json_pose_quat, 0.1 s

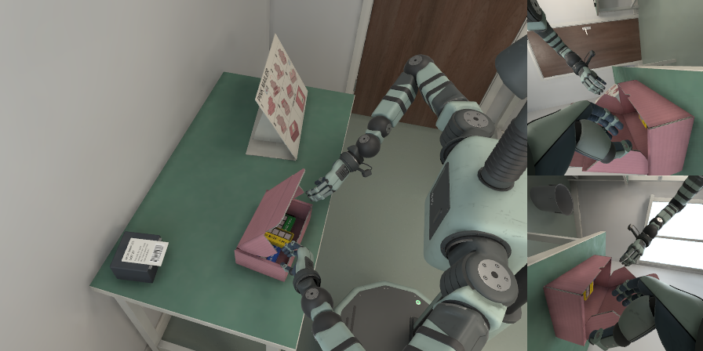R 418 -118 918, 73 10 -68, 3 98 17, 61, tips 13 2 104, 17 75 105, 3 75 105, -11 76 102. L 445 125 907, 72 -27 -63, 21 96 -18, 19, tips 13 -23 104, 17 -54 105, 3 -55 105, -10 -55 102. Base. Camera 364 620 1830, 18 -62 -76, -96 -28 0
{"right": {"position": [0.418, -0.118, 0.918], "rotation": [0.394, 0.046, 0.915, 0.074], "gripper": 0.061, "thumb": [0.013, 0.002, 0.104], "index": [0.017, 0.075, 0.105], "middle": [0.003, 0.075, 0.105], "ring": [-0.011, 0.076, 0.102]}, "left": {"position": [0.445, 0.125, 0.907], "rotation": [0.409, 0.059, 0.902, -0.125], "gripper": 0.019, "thumb": [0.013, -0.023, 0.104], "index": [0.017, -0.054, 0.105], "middle": [0.003, -0.055, 0.105], "ring": [-0.010, -0.055, 0.102]}, "base": [0.000, 0.000, 0.000]}

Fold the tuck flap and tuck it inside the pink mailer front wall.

{"right": {"position": [0.446, -0.157, 0.934], "rotation": [0.283, 0.067, 0.955, 0.052], "gripper": 0.060, "middle": [0.003, 0.076, 0.105]}, "left": {"position": [0.439, 0.149, 0.920], "rotation": [0.362, 0.045, 0.923, -0.124], "gripper": 0.018, "index": [0.017, -0.053, 0.105], "ring": [-0.010, -0.054, 0.102]}}
